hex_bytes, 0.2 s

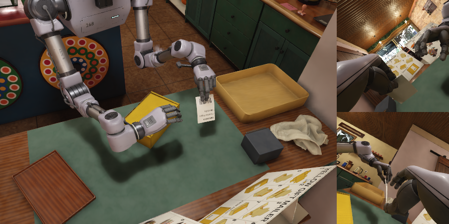R 44 724 671, 67 56 49, 53 -82 21, 50, tips 15 15 124, 23 79 125, 5 79 126, -14 79 121, -35 80 110. L 177 694 755, 18 77 -61, -10 63 77, 0, tips 15 -40 124, 21 -49 125, 5 -48 125, -12 -43 56, -28 -40 51. Base. Camera 888, 4 72 69, 100 -5 0

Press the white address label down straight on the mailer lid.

8008008008008008007B5800800800800800800800800800800800800800800800800800800800800800FFF8008008008008008008008008008008008008008008007C0696884
